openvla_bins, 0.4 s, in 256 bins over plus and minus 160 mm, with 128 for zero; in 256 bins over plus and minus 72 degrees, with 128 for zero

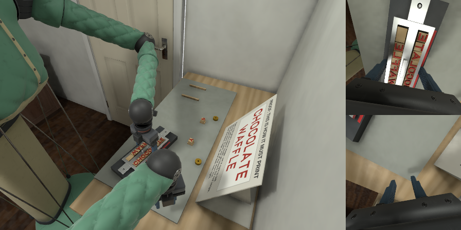R -24 281 620, -1 73 68, 97 -17 20, 40. L -113 141 825, 0 74 67, 78 42 -46, 83. Base. Camera 709, 1 -74 -67

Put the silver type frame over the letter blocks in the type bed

128 128 128 128 128 128 93 128 131 131 128 128 128 172 128 128 128
